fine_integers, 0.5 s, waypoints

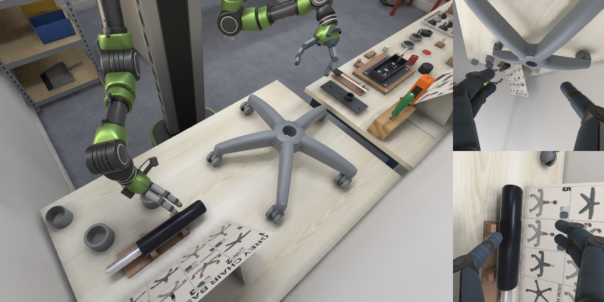R 643 -291 139, 55 50 -67, 62 29 73, 77, tips 0 -48 146, 12 46 147, -12 46 147. L 421 354 276, 44 -63 -64, 74 66 -14, 95, tips 0 57 146, 12 -56 147, -12 -55 147. Base. Camera 967 -295 855, -49 28 -83, 44 90 4
64252,-29063,13907,13200,23063,11239,7681,0,-4780,14620,1152,4619,14710,-1151,4602,14718,42146,35379,27612,8842,21606,-5913,9525,0,5668,14555,1152,-5584,14673,-1152,-5549,14659,0,0,0

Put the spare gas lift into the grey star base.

63484,-36267,10294,15732,22281,11156,8838,0,-5363,14583,1152,5250,14672,-1151,5158,14684,42142,35361,27624,8837,21602,-5921,9579,0,5676,14529,1152,-5585,14659,-1151,-5608,14629,0,-2,-2
